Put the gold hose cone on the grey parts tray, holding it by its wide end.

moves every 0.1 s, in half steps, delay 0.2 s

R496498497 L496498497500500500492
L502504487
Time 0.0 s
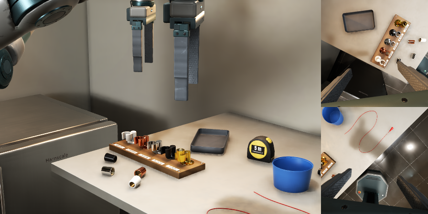C516 R508565507500600500480500402128e450511445 L483579636500600500480500402128e408522676

L512512468500500500486
L525524445
L537536422500500500485
L543546408
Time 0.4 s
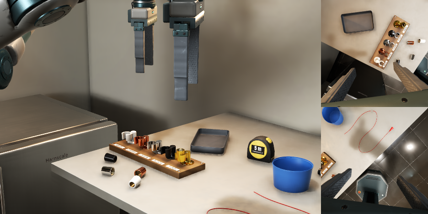C516 R507565507500600500480500402128e450511445 L485581632499600500480500402106e411520673

L545552400499500498485
L547554399
L545556400499500498485
L546560401
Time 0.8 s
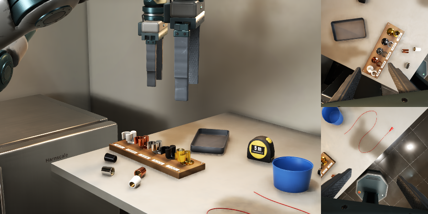C516 R508565507500600500480500402128e450511445 L493590616499600501480501402076e424511664

L544564402499500498491
L543568405496500497500
L541574409
L536576421
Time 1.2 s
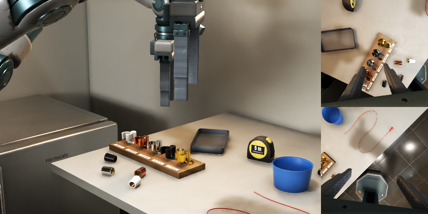C516 R508565507500600500480500402128e450511445 L501601600499600501480501402052e439507651

L529576433e574524448
L520570453e562542472
L511560471e547546490
L504542486499500498500e530536500
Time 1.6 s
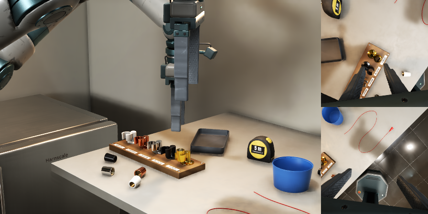C516 R508565507500600500480500402128e450511445 L507614589499600500480500402052e451510642

hold
L498506496
hold
hold
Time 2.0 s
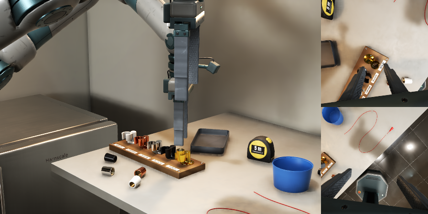C516 R508565507500600500480500402128e450510445 L508619587500600500480500402052e455514642

hold
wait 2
L496494497
hold
hold
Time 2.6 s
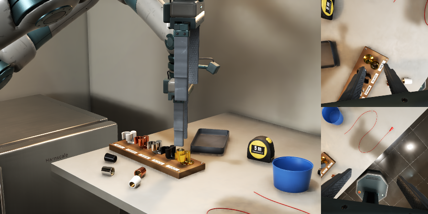C516 R508565507500600500480500402128e450510445 L508620587500600500480500402052e455514642

hold
L497500499
L496512500
L495526498
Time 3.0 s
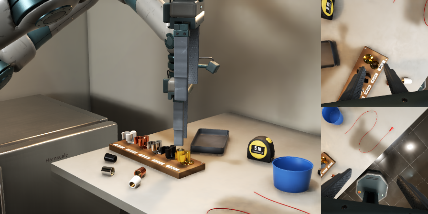C516 R508565507500600500480500402128e450510445 L508619587500600500480500402052e455514642

L496534497
L497532499500500500486
L497526499
L497518499
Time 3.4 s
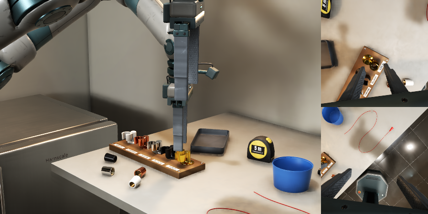C516 R508565507500600500480500402128e450510445 L508624587500600500480500402044e456516642

hold
hold
hold
L497498499500500500462
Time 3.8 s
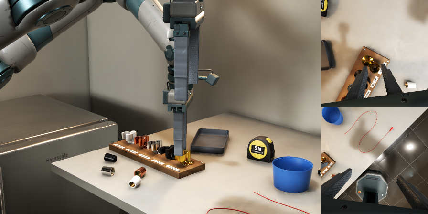C516 R508565507500600500480500402128e450510445 L508627587500600500480500402038e457517642

hold
hold
L497498499
hold
hold
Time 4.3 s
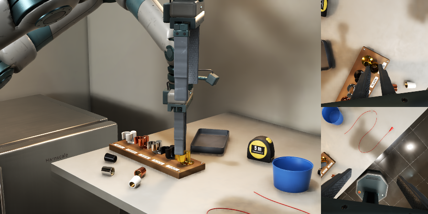C516 R508565507500600500480500402128e450510445 L508627587499600500480500402022e457517642

L497486499
L497472499
L497450499
L499436503
L508438518
L519448542
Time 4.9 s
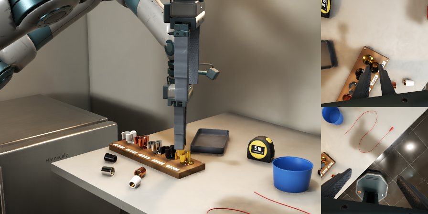C516 R508565507500600500480500402128e450510445 L508621587500600500480500402022e455515642

L533464571
L545476594
L551488609
L554496614
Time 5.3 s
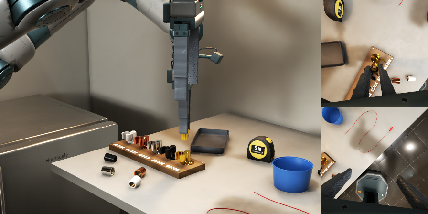C516 R508565507500600500480500402128e450511445 L513613597499600499480499402022e451516648

L552504615
L553510612
L552520611
L551528609
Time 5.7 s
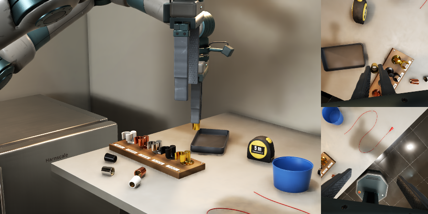C516 R508565507500600500480500402128e450510445 L522614617499600499480499402022e449522654

L546538600
L541544587
L529548564
L519544542
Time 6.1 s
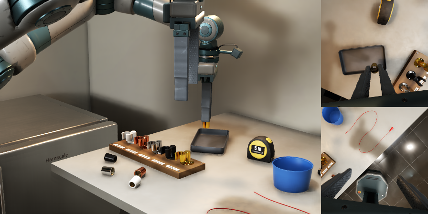C516 R508565507500600500480500402128e449510445 L530620635499600499480499402022e451529656

L509530520
hold
hold
L497498499
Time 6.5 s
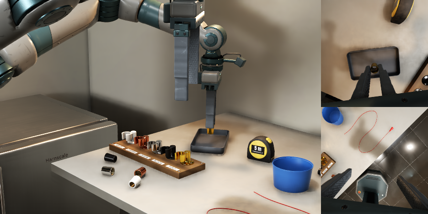C516 R508565507500600500480500402128e449510445 L533626640499600500480500402022e453533656

hold
hold
L497510499
L496524497
L496532497
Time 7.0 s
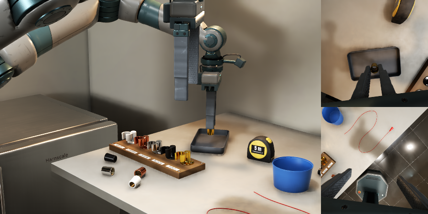C516 R508565507500600500480500402128e449510445 L533627640500600500480500402022e453533656

L496532497
L499524498
L497514499
L497506499
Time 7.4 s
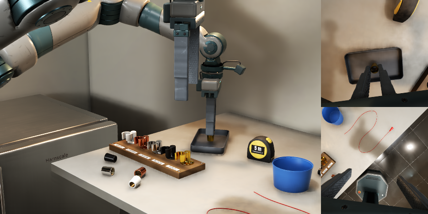C516 R508565507500600500480500402128e449510445 L533633640500600500480500402022e454535656

hold
hold
hold
L496500497500500500530
hold
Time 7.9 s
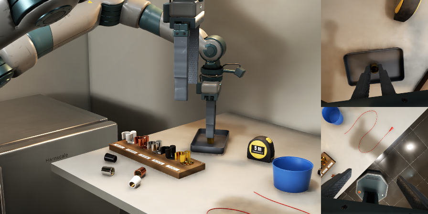C516 R508565507500600500480500402128e449510445 L533634640500600500480500402022e454536656

hold
hold
L497492499
L497474499
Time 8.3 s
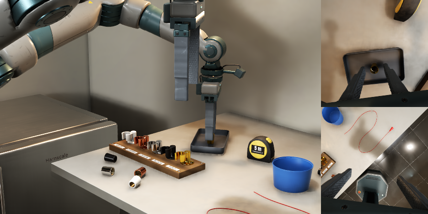C516 R508565507500600500480500402128e449511445 L533634640500600500480500402052e454536656

L497450499500500500538
L499420498
L496398497500500500540
L496396497502500499539
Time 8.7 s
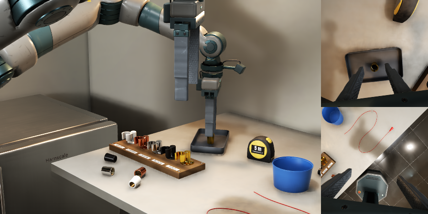C516 R508565507500600500480500402128e449510445 L533628640500600500480500402089e453533656

L496410497
L497442499
L497470499
hold
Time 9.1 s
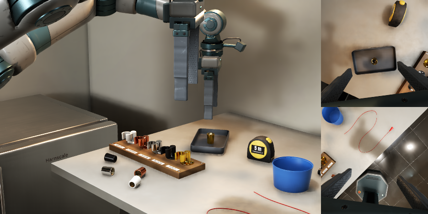C516 R507565507500600500480500402128e449510445 L533612640500600500480500402128e450527656

hold
hold
hold
hold
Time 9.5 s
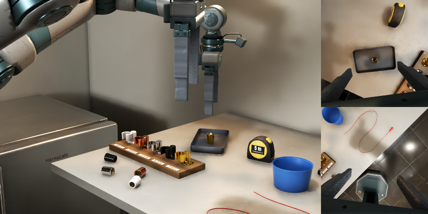C516 R508565507500600500480500402128e450511445 L533612640500600500480500402128e450527656

hold
hold
hold
hold
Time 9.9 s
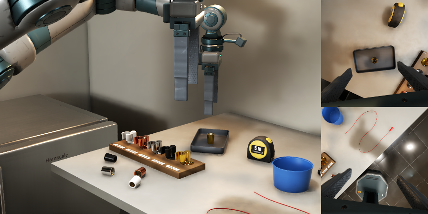C516 R508565507500600500480500402128e449510445 L533612640500600500480500402128e450527656

hold
hold
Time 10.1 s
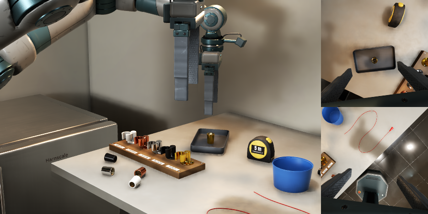C516 R508565507500600500480500402128e450510445 L533612640500600500480500402128e450527656

hold
hold
hold
hold
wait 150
done
